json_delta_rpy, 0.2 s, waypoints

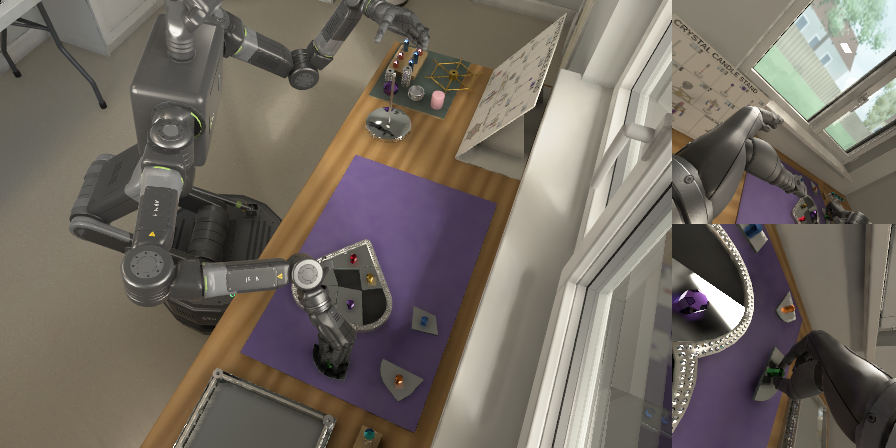R 444 -609 34, -20 -45 -87, 92 -40 0, 3, tips 15 34 124, 16 60 126, 6 43 72, -9 40 64, -21 39 58. L 582 121 331, 0 -100 -5, -100 0 -5, 96, tips 15 12 123, 21 -106 124, 4 -106 125, -13 -107 122, -28 -104 102. Base. Camera 468 -1047 1193, -2 57 -82, 100 5 1

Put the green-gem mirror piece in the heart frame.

{"right": {"position": {"x": 0.9, "y": 2.9, "z": 18.4}, "rotation": {"roll": -0.4, "pitch": 0.0, "yaw": 1.5}, "grip": 0.00, "thumb": {"thumb_x": 1.0, "thumb_y": 15.0, "thumb_z": -5.0}, "index": {"index_x": 2.0, "index_y": -15.0, "index_z": -5.0}, "middle": {"middle_x": 0.0, "middle_y": 0.0, "middle_z": -3.0}, "ring": {"ring_x": -1.0, "ring_y": 0.0, "ring_z": -3.0}, "little": {"little_x": 1.1, "little_y": -0.1, "little_z": -1.9}}, "left": {"position": {"x": -0.3, "y": 0.1, "z": 0.2}}, "base": {"forward": -0.2, "left": 0.0, "turn_left": 0.0}}
